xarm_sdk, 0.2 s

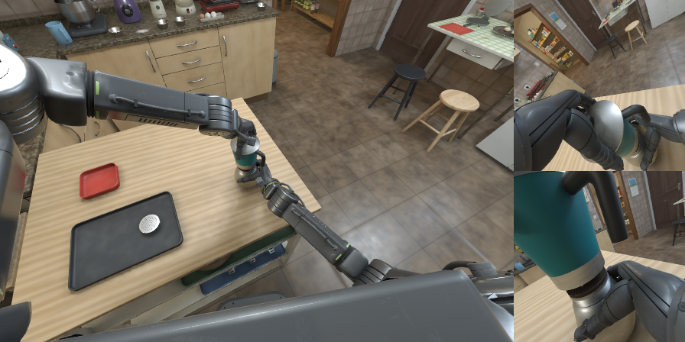R 545 -37 40, 49 76 -42, 84 -54 1, 77, tips 14 -10 103, 18 77 105, 4 83 106, -10 85 102, -22 81 89. L 539 -42 172, 0 0 -100, -84 54 0, 81, tips 13 10 103, 18 -90 104, 3 -82 106, -11 -79 102, -24 -80 89. Base. Camera 125 -11 622, 57 -9 -81, -15 -99 0
right.set_servo_cartesian([544.9, -36.5, 39.8, 178.2, -65.2, 59.3])
right.set_gripper_position(812)
right.move_thumb(13.9, -9.8, 103.4)
right.move_index(18.5, 76.7, 105.5)
right.move_middle(4.0, 82.8, 105.6)
right.move_ring(-9.5, 84.7, 102.1)
right.move_little(-22.4, 81.1, 89.3)
left.set_servo_cartesian([539.0, -41.7, 172.3, -179.9, -0.2, -122.9])
left.set_gripper_position(850)
left.move_thumb(12.7, 9.6, 103.1)
left.move_index(17.8, -89.6, 103.9)
left.move_middle(2.6, -82.3, 105.8)
left.move_ring(-10.8, -79.0, 102.4)
left.move_little(-23.5, -79.8, 89.5)
base.move(0.0, 0.0, 0.0)

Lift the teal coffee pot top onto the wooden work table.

right.set_servo_cartesian([544.7, -36.2, 36.1, 179.5, -65.2, 58.1])
right.set_gripper_position(653)
right.move_thumb(10.0, 24.3, 106.4)
right.move_index(16.8, 52.9, 103.4)
right.move_middle(3.6, 68.0, 105.2)
right.move_ring(-8.6, 77.0, 103.1)
right.move_little(-22.2, 78.7, 90.4)
left.set_servo_cartesian([539.4, -40.9, 173.7, -179.9, -0.2, -122.9])
left.set_gripper_position(713)
left.move_thumb(13.7, -26.5, 105.9)
left.move_index(17.1, -67.0, 107.9)
left.move_middle(3.3, -66.4, 104.7)
left.move_ring(-10.5, -75.1, 103.0)
